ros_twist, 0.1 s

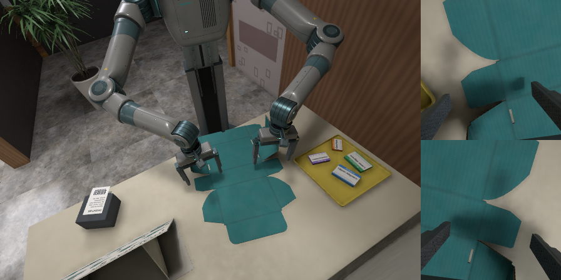R 658 -140 58, -1 7 -100, 11 -99 -7, 128. L 658 145 56, -1 -8 -100, -11 -99 8, 128. Base. Camera 1138 -107 790, -67 3 -74, 20 97 -14

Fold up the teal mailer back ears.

right_twist: {linear: {x: -0.001, y: -0.005, z: -0.008}, angular: {x: -0.01, y: -0.04, z: 0.00}}
right_gripper: {position: 0.128}
left_twist: {linear: {x: 0.002, y: 0.005, z: -0.008}, angular: {x: 0.00, y: 0.00, z: 0.00}}
left_gripper: {position: 0.128}
cmd_vel: {linear: {x: 0.000, y: 0.000}, angular: {z: 0.00}}
